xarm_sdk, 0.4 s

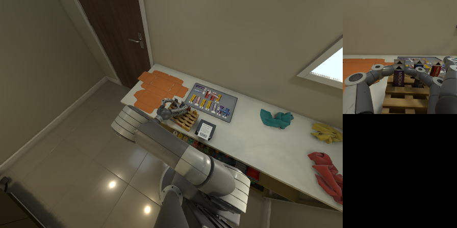R 485 378 940, 98 -21 -1, -21 -98 1, 23, tips 0 -26 158, 30 113 165, 0 20 160, -30 114 166. Base. Camera 1 185 1659, 45 21 -87, 41 -91 0
arm.set_servo_cartesian([484.7, 377.8, 939.9, 128.7, -89.3, 39.2])
arm.set_gripper_position(128)
arm.move_thumb(0.0, -25.9, 158.0)
arm.move_index(30.3, 113.4, 165.4)
arm.move_middle(0.0, 20.3, 159.9)
arm.move_ring(-30.3, 113.5, 166.0)
base.move(0.0, 0.0, 0.0)

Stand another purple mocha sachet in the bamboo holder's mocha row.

arm.set_servo_cartesian([484.6, 377.3, 935.4, 166.5, -89.5, 1.4])
arm.set_gripper_position(107)
arm.move_thumb(0.0, -24.5, 157.4)
arm.move_middle(0.0, 17.7, 158.8)
arm.move_ring(-30.3, 113.8, 165.8)
base.move(-0.1, 0.0, 0.0)
